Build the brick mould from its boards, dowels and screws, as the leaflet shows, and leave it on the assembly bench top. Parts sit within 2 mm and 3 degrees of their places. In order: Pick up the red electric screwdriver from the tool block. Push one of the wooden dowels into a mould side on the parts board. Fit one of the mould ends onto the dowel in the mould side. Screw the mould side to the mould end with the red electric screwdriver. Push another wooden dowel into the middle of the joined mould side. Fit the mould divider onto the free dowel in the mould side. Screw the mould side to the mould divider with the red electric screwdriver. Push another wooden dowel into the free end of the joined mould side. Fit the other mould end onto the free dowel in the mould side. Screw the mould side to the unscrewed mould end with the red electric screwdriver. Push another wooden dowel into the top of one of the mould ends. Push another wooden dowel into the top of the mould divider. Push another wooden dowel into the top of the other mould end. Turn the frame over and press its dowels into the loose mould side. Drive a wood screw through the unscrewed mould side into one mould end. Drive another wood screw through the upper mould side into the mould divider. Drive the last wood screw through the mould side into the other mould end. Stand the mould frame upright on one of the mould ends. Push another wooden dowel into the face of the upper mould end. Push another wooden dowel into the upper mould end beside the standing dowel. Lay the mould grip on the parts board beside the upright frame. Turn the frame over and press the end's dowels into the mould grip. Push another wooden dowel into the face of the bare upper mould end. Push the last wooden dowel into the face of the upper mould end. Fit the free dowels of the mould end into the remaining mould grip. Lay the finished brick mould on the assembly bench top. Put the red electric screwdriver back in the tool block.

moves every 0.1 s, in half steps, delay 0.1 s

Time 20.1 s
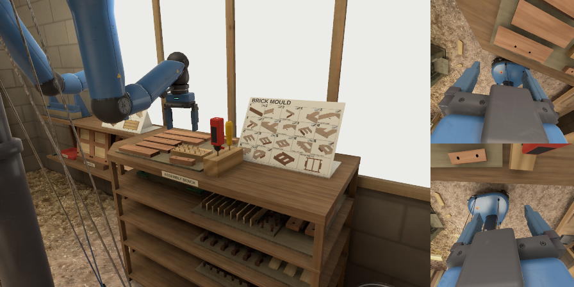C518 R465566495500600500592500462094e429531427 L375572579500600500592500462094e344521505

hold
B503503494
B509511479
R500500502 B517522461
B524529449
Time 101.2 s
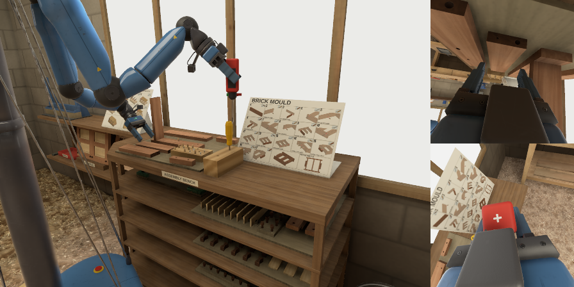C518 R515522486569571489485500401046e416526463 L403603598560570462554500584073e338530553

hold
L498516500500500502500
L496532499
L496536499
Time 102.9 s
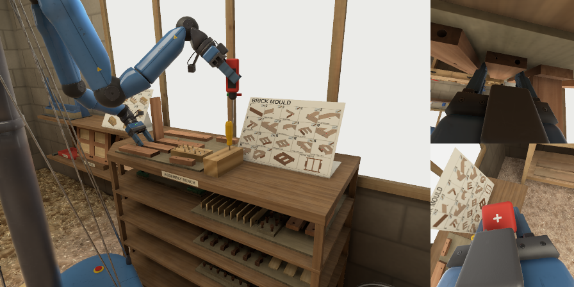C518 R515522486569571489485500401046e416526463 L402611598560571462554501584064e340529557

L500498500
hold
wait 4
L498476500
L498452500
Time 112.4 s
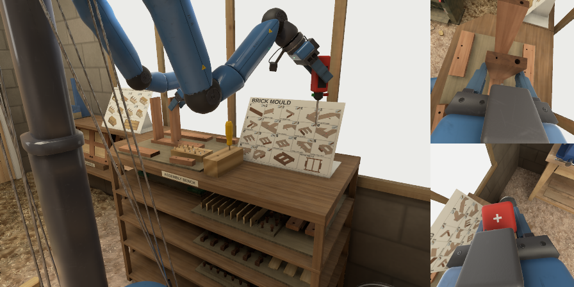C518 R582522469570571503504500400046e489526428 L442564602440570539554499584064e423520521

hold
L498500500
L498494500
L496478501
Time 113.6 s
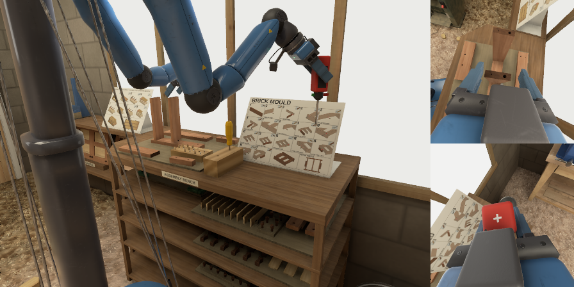C518 R582522470570571503504500400046e489526428 L440546605440570538554500584080e423519524

L498500500500500500460
L498500500500500500460
L498500500500500500460
hold
L500498500500500500460
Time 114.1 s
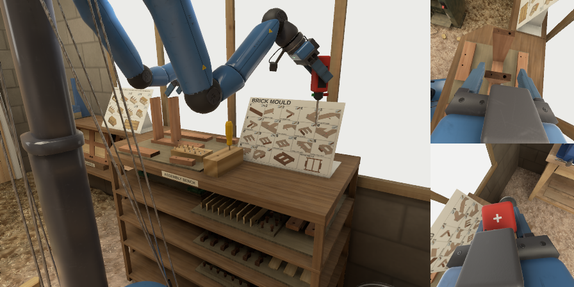C518 R582522470570571503504500400046e489526428 L440546605440570538554500584060e423519524

L500498500500500500467
hold
hold
hold
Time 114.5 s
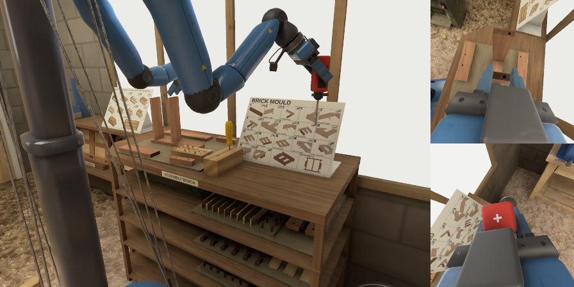C518 R582522470570571503504500400046e489526428 L440546605440570538554500584031e423519524

L498500498
L498502498
L498512500
L498522500
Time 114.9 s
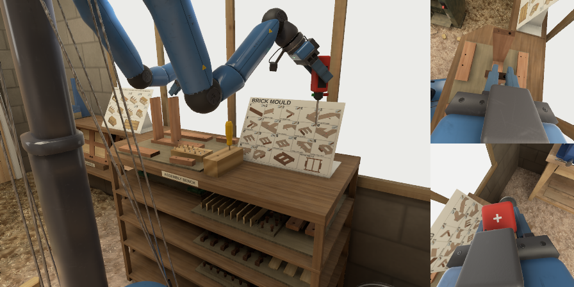C518 R582522470570571503504500400046e489526428 L440547605440570538554500584020e423519524

L498528500
L498536498
L498544500
L496550501
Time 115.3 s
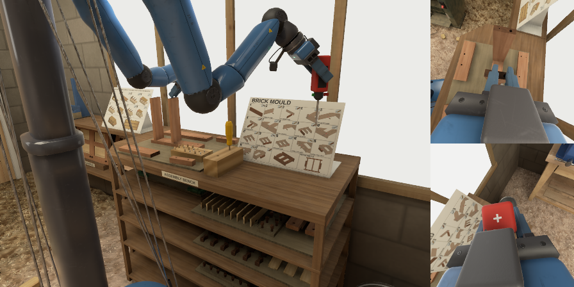C518 R582522469570571503504500400046e488526428 L440549605439569539553499584020e423519523

L495546503497500497500
L493544503
hold
hold
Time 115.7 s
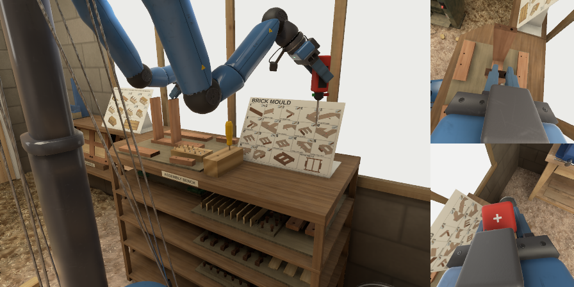C518 R582522468570571503504500400046e488526428 L440550604439568540553498585020e423519523

hold
hold
L493516505
L495492505495502495531
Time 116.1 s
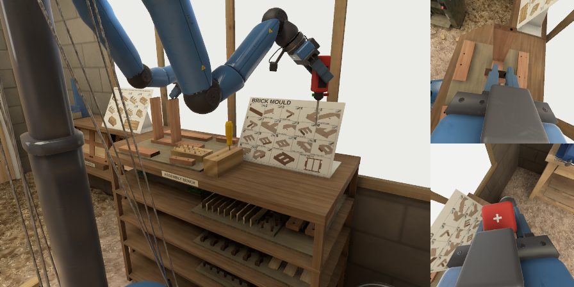C518 R582522468570571503504500400046e488526428 L440550604439568539553499585020e423519523

L499474506498512491500
L502464498501524488500
L503468486503538486500
L502474480505546485500
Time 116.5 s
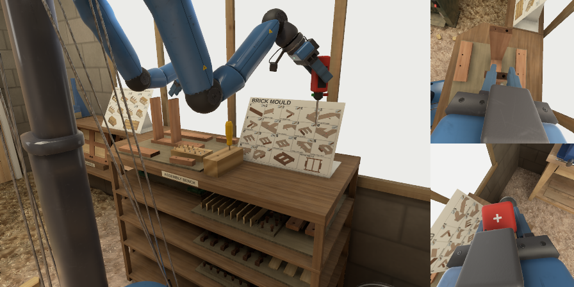C518 R582523471570571503504499400046e489526428 L440546605449573546564497577041e418523518

L495484485506550483500
L485494493506552483500
L471504500507552485500
L461510502509552486500
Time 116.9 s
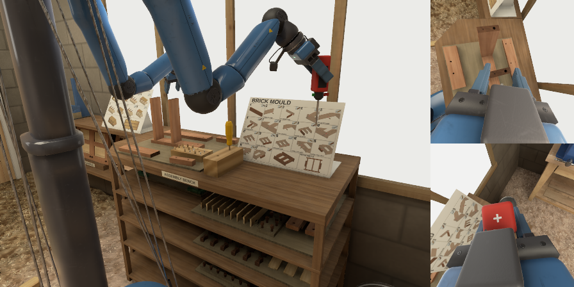C518 R582522469570571503504500400046e489526428 L439542602480575563587485546051e403529504

L454510502511550486500
L453508500513550486500
L452508496517550487500
L452508496519550486500
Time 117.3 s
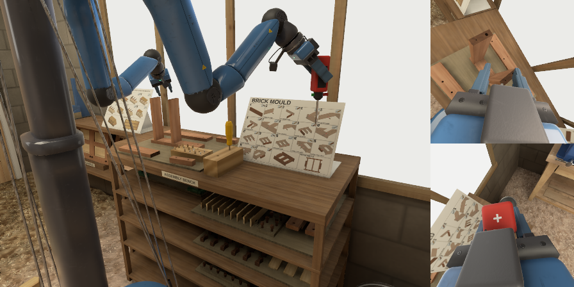C518 R582522470570571503504500400046e489526428 L429545602514569571596473508051e393531488

L453510498521550486500
L454512502525546487500
L458524505533538491500
L462538506538532494500
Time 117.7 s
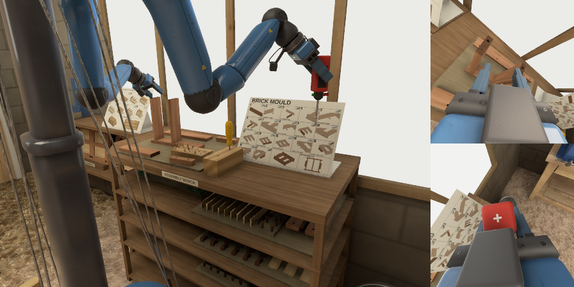C518 R582522470570571503504500400046e489526428 L418547602545554571589465470051e394530481

L467550509542522497500
L473556512543510501500
L477562511542504503500
L479564512542502503500
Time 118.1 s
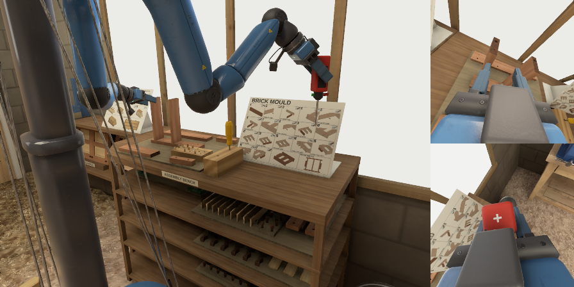C518 R582522470570571503504500400046e489526428 L412559604556530577583477449051e395530482

L481564514542498503500
L482562517540496503500
L489552522534496503500
L495536523524496503500
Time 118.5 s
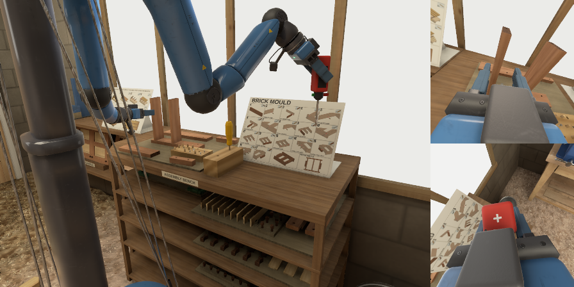C518 R582522470570571503504500400046e489526428 L408573608554506584584495446051e392531493

L499518512512498503500
hold
hold
hold
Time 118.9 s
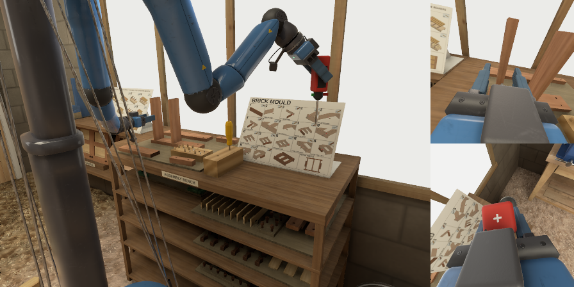C518 R582522470570571503504500400046e489526428 L407576610553500585585501447051e391530497

hold
hold
hold
hold
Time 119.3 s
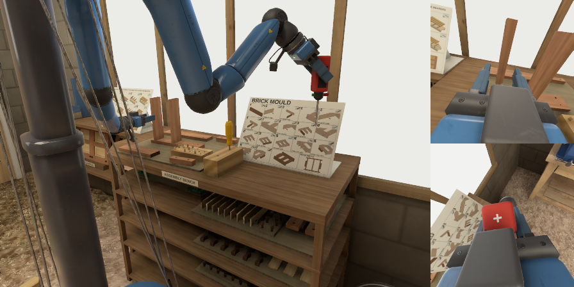C518 R582522470570571503504500400046e489526428 L407576610553500585585501447051e391530497

L513500517500498500500
L527502535
L531502544
L531500548
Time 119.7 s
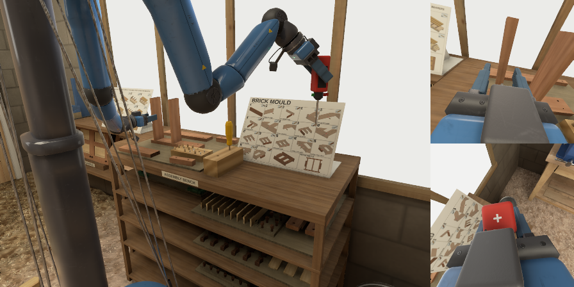C518 R582522470570571503504500400046e489526428 L411576615553500585585501447051e391530502

L530500552
L527500547
L516498528
hold
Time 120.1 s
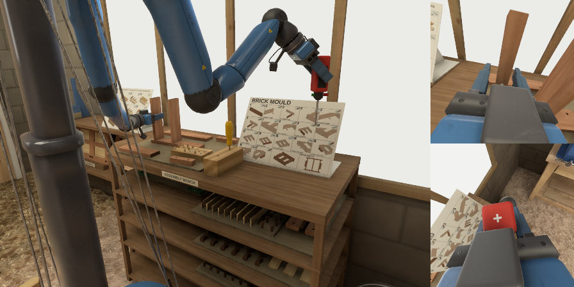C518 R582522470570571503504500400046e489526428 L417577625553500585585501447051e391528512

hold
L498498498500500500460
L498500500500498500460
L498500500500500500460
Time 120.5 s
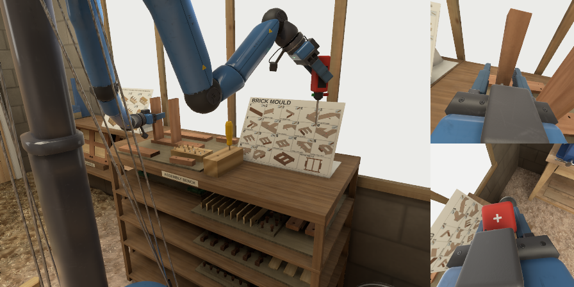C518 R582522470570571503504500400046e489526428 L418576625552500585585501448051e391528512

L500500500500500500500
hold
L500500500500500500465
hold
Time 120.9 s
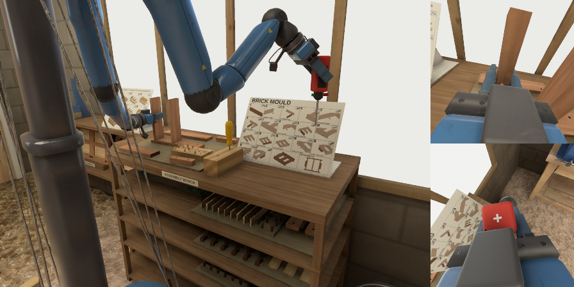C518 R582522470570571503504500400046e489526428 L418577626552500585585500448022e391528512

hold
hold
hold
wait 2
R480516481500502500500 L498474500
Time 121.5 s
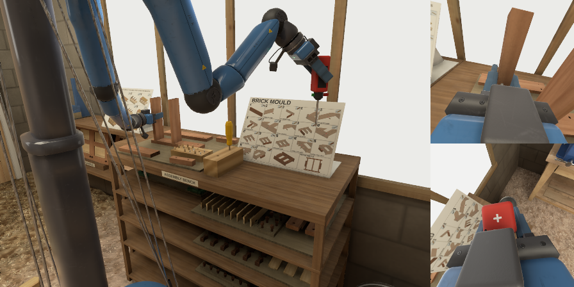C518 R582522470570571503504500400046e489526428 L418577626552500585585500448022e391528512

R457538462500504500500 L502448498500500502500
R440552446500506500500 L517432498499502506500
R432558438500508500500 L535428491498502510500
R430560436500508500500 L552426489499502516500
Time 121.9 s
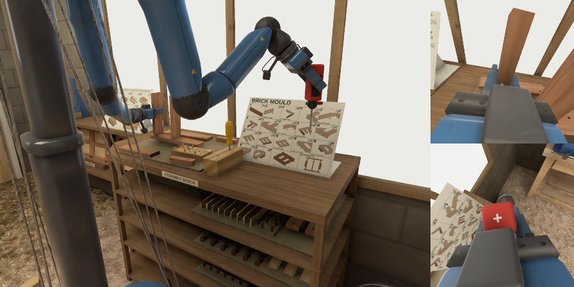C518 R573532462570571500501500400046e474530417 L421567626553504585584506447022e393530502

R435560441500506500500 L564426487499504522500
R445552451500506500500 L568428490497506522500
R455542462 L565432492498506520500
R467528472500504500500 L563436491498506520500
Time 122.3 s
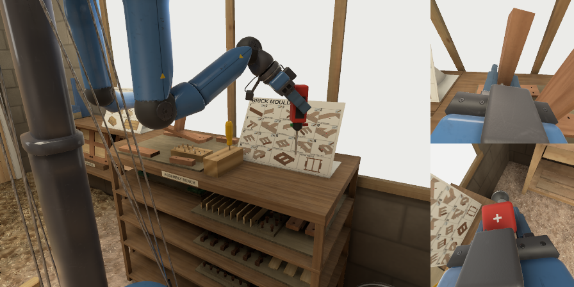C518 R559544450570571497496500400046e458530404 L434552623554515583580521444022e394530496

R483514484 L564434489497508522500
R495502495 L566430488496508526500
L574434481499506533500
L579440474502506539500
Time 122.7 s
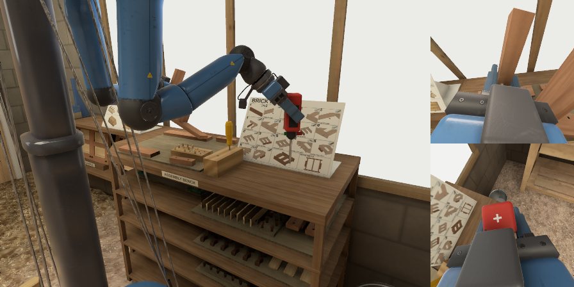C518 R556547447570571496495500400046e455530402 L449538621554528579570537439022e396530498

L579450464503504550500
L577462455506502559500
L575470449507504561500
L571478446507506563500
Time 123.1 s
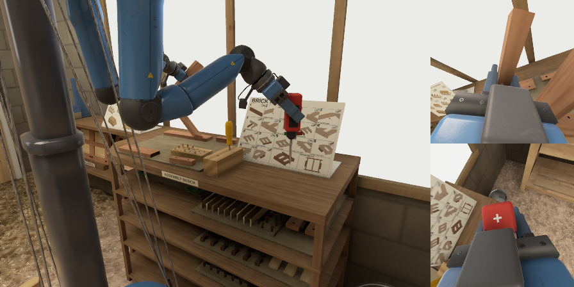C518 R556547447570571496495500400046e455530402 L467529612540545579547564439022e403529504

L571486446508512565500
L573496446512518566500
L568516449525528557500
L559532455533536544500
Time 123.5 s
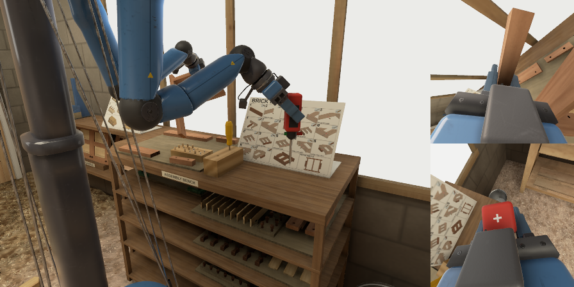C518 R557547447570571496495500400046e455530402 L483527601524553581504583445022e412527505

L545542463539538537500
L535544469542536532500
L533548472547534529500
L533546472549530529500
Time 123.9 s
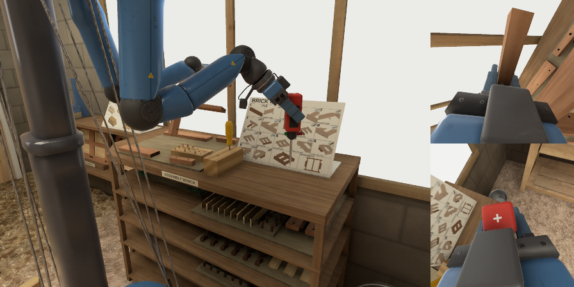C518 R556547447570571496495500400046e455530402 L494536594537533587470593478022e405529498

L533544472545524528500
L533540472543518528500
L528538473543516526500
L526534475542514523500
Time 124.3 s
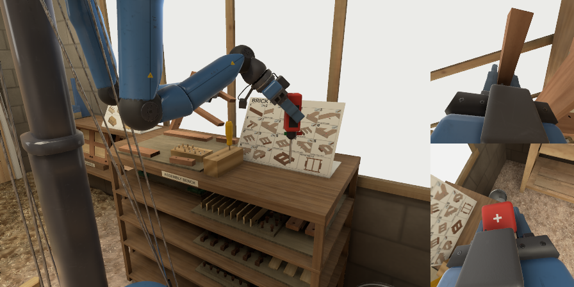C518 R557547447570571496495500400046e455530402 L502546588548510587452586516022e405530497

L519524480533510519500
L508508490
hold
hold
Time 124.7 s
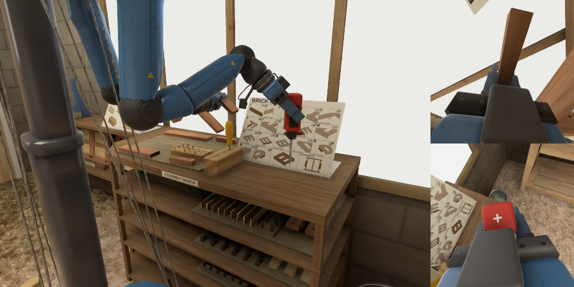C518 R557547447570571496495500400046e455530402 L505551585553500585447578533022e407529498

hold
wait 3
R499498496
R499498494
hold
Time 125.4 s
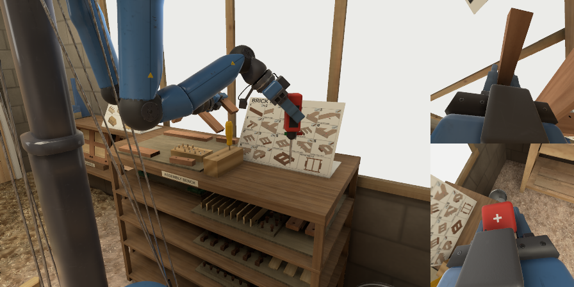C518 R557547447570571496495500400046e455529402 L505551585553500585447578533022e406529497

R498496498
hold
hold
R498504500e500506500 L498502500e500506500
R498518498e500520500 L498516500e500520500
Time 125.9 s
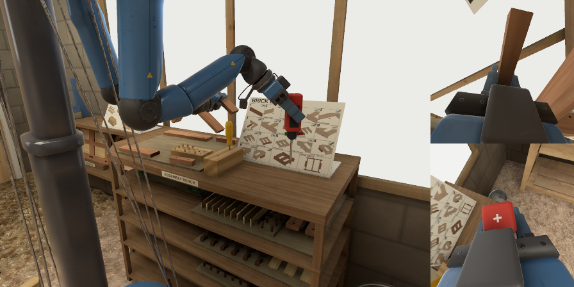C518 R557547447570571496495500400046e455530402 L505551585553500585447578533022e406530497

R498534498e498534500 L498534498e500534500
R498544498e497540497 L498546498e502540500
R498546500e497540497 L500546500e502540500
R498540500e498540500 L500538500e500540500
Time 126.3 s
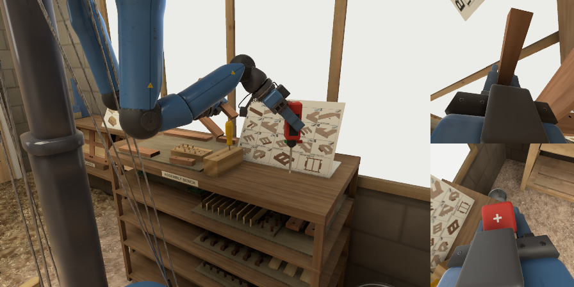C518 R557556446570571496495500400046e454538402 L505560585553500585447578533022e407538498

R498536500e500540500 L498534500505500505500e500540500
R498534498e500540500 L498536498e498540500
R498528498e502540502 L498528498e496540499
R498512500e503530503 L500512498e497530497
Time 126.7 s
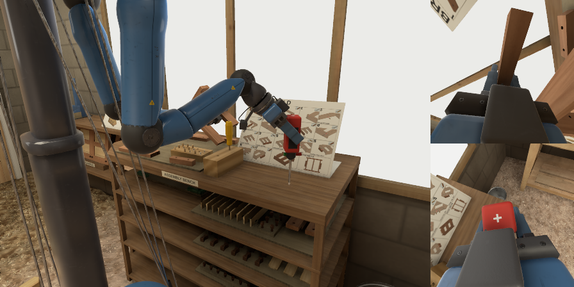C518 R557565446570571496495500400046e455547402 L505568585553500585446577534022e407547498

R498500500
L498496500
hold
hold
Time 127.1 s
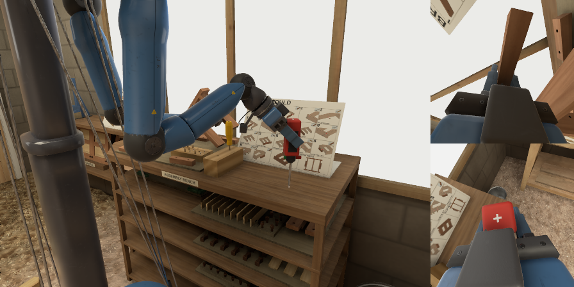C518 R557566447570571496495500400046e455548402 L505569585553500585446577534022e406548498

hold
R478490524494484507500 L502486500508500512500
R458482552491468514500 L504480501512500521500
R441476573488458518500 L504498501519500533500
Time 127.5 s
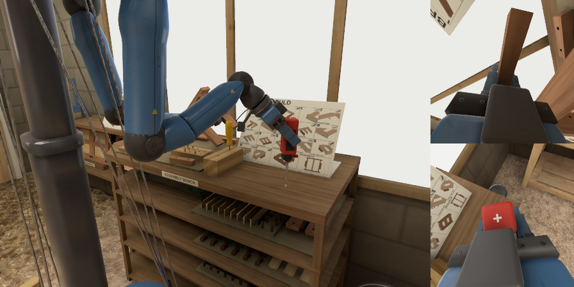C518 R552564452566575501506496400046e456548402 L506567585553500585441572537022e406548498

R431472583488450520500 L504526501526502540500
R425468590489444520500 L503536503528502543500
R425468592489442520500 L503536503526500542500
R425470592492440517500 L503536503526500540500
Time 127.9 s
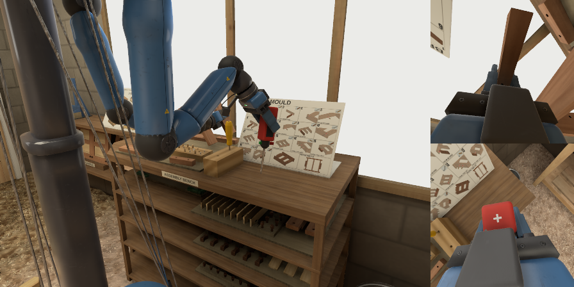C518 R537558471551584517545491411046e463549407 L507574586553500585424544548022e409547499

R425468590495440515500 L504536501526502540500
R423466590497438514500 L505538503529500545500
R423466590500438510500 L503542503529500545500
R423466590502438509500 L504542501518502531500
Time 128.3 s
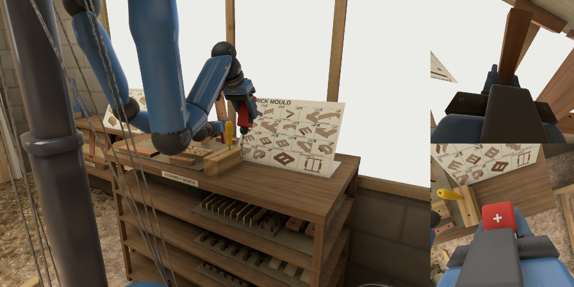C518 R521552490531589534580494441046e470549417 L508584587554500584416507554022e415546502

R421466589505438507500 L500538500507500514500
R421464589509438506500 L500526500503500507500
R421462589512438503500 L500516498
R422462587514440501500 L498508498
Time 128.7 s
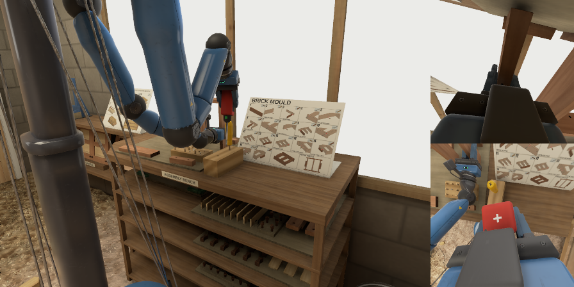C518 R504545510509587548598499483046e474547428 L508590587554501584416500554022e419544505

R422464587516440499500
R423462590519440498500
R423462590521442498500
R421468589523444497500
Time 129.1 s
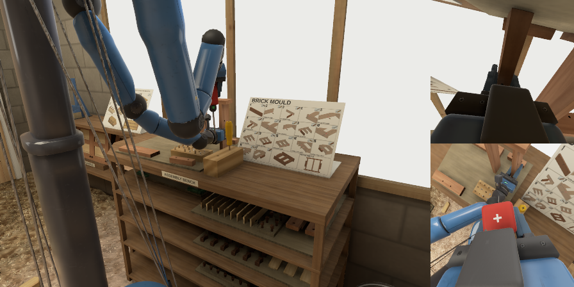C518 R487538529487581558596497526046e476544439 L508590586554500584416500554022e419544505

R422476587525446497500
R421498583518448502500
R422522577509452504500
R425544572501458504500
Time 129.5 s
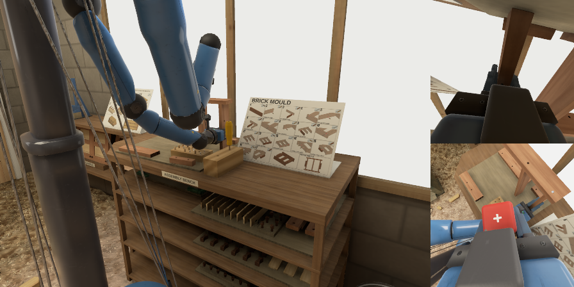C518 R470538547464573558580492560046e476540449 L508590586554500584416500554022e419544505

R429556564497460505500
R430560560496462507500
R434558557496466507500
R452554543497474505500
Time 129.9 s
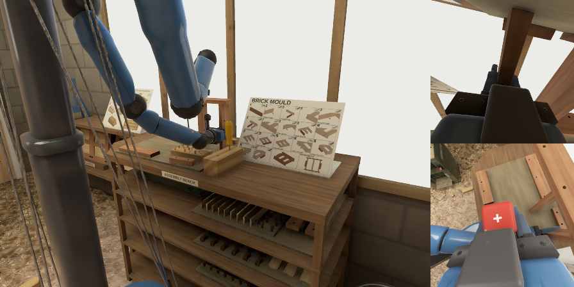C518 R455551561446572542560498580046e474534461 L508590586554500584416500554022e419544505

R469550528499482504500
R485550513
R495546503500498502500
R498526500
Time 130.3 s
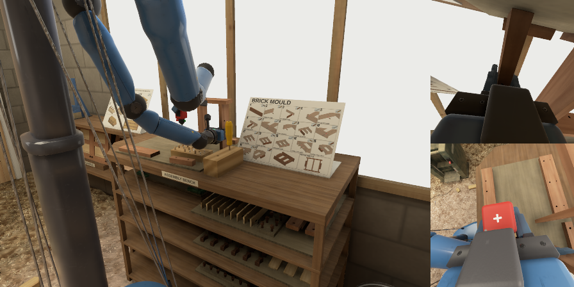C518 R451563565441572537553500585046e474531464 L508590586554500584416500554022e419544505

R500506500
hold
hold
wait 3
R502498502
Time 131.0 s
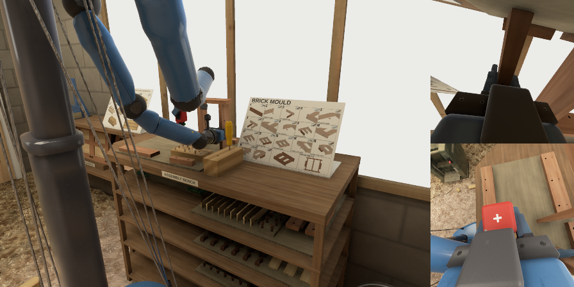C518 R451564565441571537553500585046e474532464 L508590586554500584416500554022e419544505

hold
hold
hold
R502502502
R501508504
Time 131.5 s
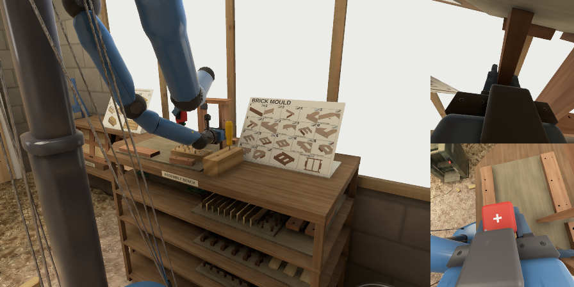C518 R451564565441571537553500585046e474531465 L508590586554500584416500554022e419544505

R501508504
R502506502
R500506500
R500508500
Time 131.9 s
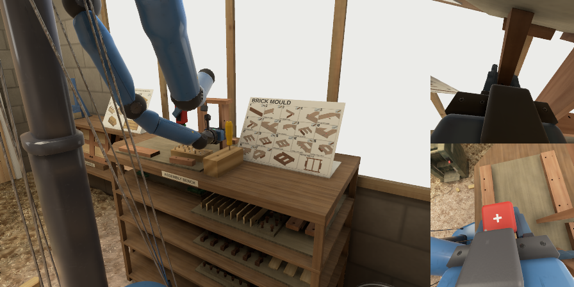C518 R451566566441571537553500585046e474531465 L508590586554500584416500554022e419544505

R500508500
R500506500
R500506500
hold
